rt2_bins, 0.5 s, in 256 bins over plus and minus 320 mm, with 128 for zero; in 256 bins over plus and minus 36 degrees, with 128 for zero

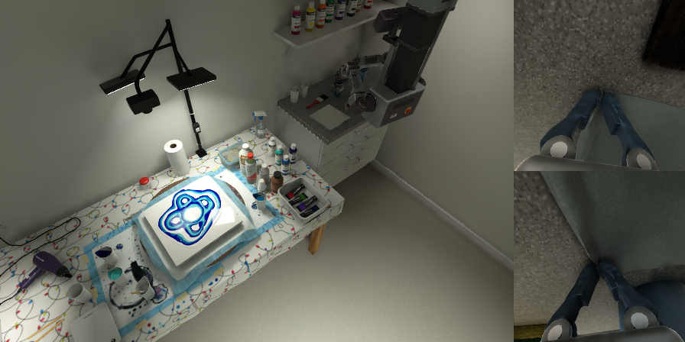R 487 -148 123, 3 -16 -99, 99 16 1, 2. L 454 37 123, 0 0 -100, 99 16 0, 2. Base. Camera -971 1363 1452, 59 -26 -76, -44 -90 -3

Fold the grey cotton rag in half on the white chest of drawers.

0 140 130 147 132 93 129 255 141 131 147 124 92 128 255 128 128 128
